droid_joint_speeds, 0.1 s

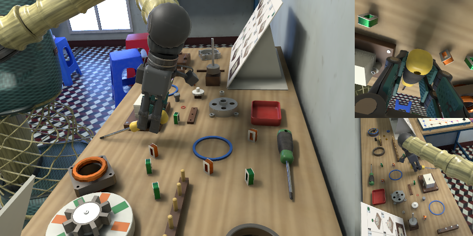R joints 111 3 -78 87 53 -87 117, 568 -728 66, -27 10 -96, -35 -94 0, 31. Torso joints 413. Camera 562 -1341 423, 10 86 -51, 98 -16 -8

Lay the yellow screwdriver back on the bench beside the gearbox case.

[0.06, -0.04, 0.15, 0.34, 0.56, 0.53, -0.26, 0.75, 0.004]
